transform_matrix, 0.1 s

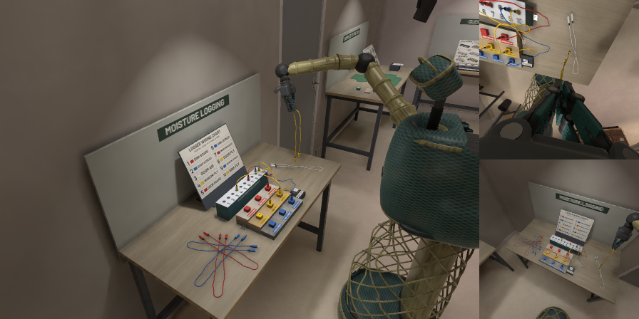R 746 -302 449, -32 9 -94, -26 -97 -1, 3. Base. Camera 300 1427 1166, 37 -77 -52, -91 -40 -5
matrix: 0.912 -0.261 -0.316 0.746 -0.244 -0.965 0.095 -0.302 -0.329 -0.010 -0.944 0.449; gripper: 0.003
base: 0.000 0.000 0.000

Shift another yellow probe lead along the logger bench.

matrix: 0.912 -0.261 -0.316 0.746 -0.244 -0.965 0.094 -0.302 -0.330 -0.008 -0.944 0.449; gripper: 0.000
